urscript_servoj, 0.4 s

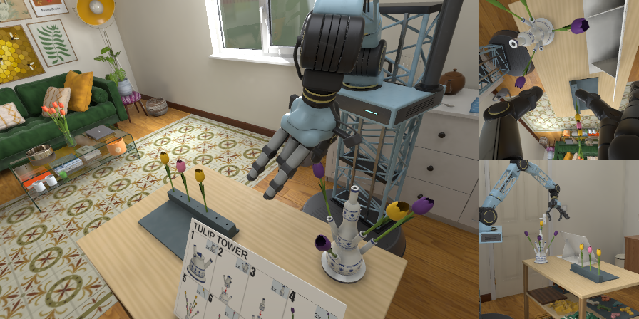R joints -26 32 10 89 -17 70 39, 650 323 419, -4 -25 -97, 100 5 -5, 62, tips 0 -44 176, 30 125 157, 0 41 178, -30 124 157. Torso joints 571. Base. Camera 998 709 776, -37 -76 -54, -86 50 -11
servoj([-0.4522, 0.5661, 0.1778, 1.5597, -0.2926, 1.2182, 0.6849])
rq_move(152)
set_thumb([0.000, -0.044, 0.176])
set_index([0.030, 0.125, 0.157])
set_middle([0.000, 0.041, 0.178])
set_ring([-0.030, 0.124, 0.157])
set_torso([0.571])
set_base([0.000, 0.000, 0.0000])

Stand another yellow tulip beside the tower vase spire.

servoj([-0.2858, 0.5414, 0.1804, 1.6653, -0.2815, 1.0618, 0.5424])
rq_move(151)
set_thumb([0.000, -0.043, 0.176])
set_middle([0.000, 0.042, 0.178])
set_base([0.000, 0.000, -0.0001])
